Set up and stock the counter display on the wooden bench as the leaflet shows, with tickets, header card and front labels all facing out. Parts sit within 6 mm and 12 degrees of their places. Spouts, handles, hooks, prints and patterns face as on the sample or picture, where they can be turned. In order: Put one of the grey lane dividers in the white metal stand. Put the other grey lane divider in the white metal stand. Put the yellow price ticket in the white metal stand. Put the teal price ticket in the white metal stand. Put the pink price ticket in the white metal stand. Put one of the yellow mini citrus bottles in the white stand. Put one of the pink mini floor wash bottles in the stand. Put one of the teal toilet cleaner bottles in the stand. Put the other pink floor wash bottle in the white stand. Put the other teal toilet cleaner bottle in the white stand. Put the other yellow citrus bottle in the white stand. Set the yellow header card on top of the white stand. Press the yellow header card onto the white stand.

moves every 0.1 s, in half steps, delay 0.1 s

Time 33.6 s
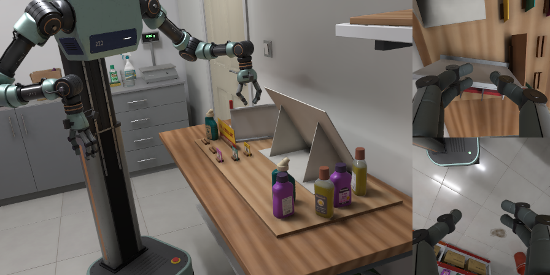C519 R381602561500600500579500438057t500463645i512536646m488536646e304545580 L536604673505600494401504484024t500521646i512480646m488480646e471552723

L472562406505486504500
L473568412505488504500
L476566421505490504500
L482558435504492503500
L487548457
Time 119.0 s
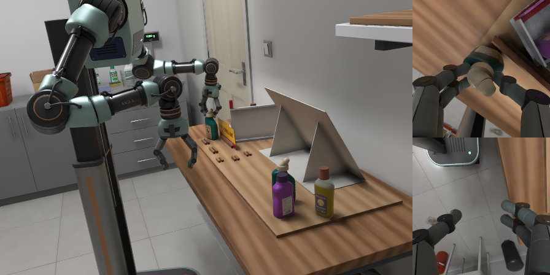C519 R467602519500600500600500503057t500463645i512536646m488536646e395545484 L490620705487599510579516440029t500524645i512477647m488478647e419553700

L498482501t500482494i500514496
L495468503500502500500
L488464516501512502500
L479472532501524502500
L470478549501536502500
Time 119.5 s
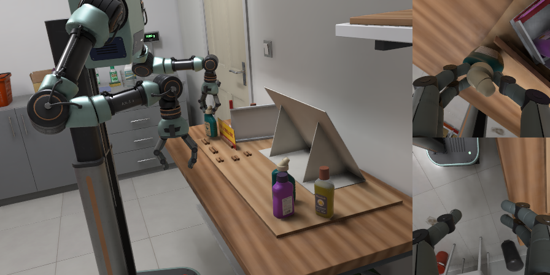C519 R467602519500600500600500503057t500463645i512536646m488536646e395545484 L489614707487599511575517436029t500524645i512477646m488479647e417547707

L470482561502544503500
L488480564502550503500
L517474559499552503500
L557464553498558501500
L589458548498564501500
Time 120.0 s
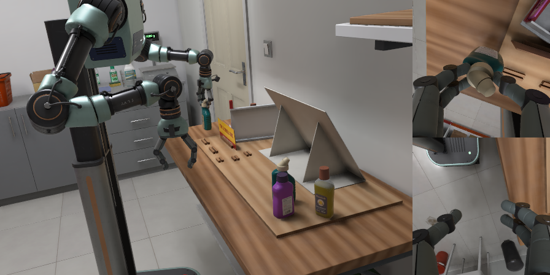C519 R466602519500600500600500503057t500463645i512536646m488536646e395545484 L488609723491598516541518411029t500524645i512477647m488479647e417535718

L605458540500562500500
L614456532499560498500
L616454519499560498500
L614454507499560498500
L612454487501564497500
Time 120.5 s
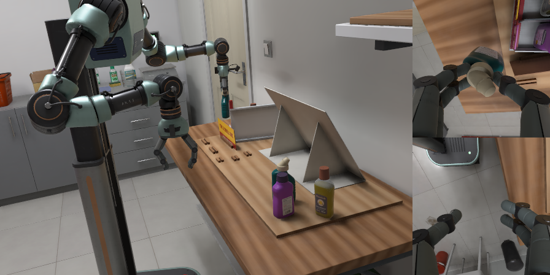C519 R467602519500600500600500503057t500463645i512536646m488536646e395545484 L517598732501599516488516402029t500524645i512477647m488479646e441544708

L613452469501570497500
L603452447501572497500
L594454431501572497500
L585460418502572499500
L578464410502570499500
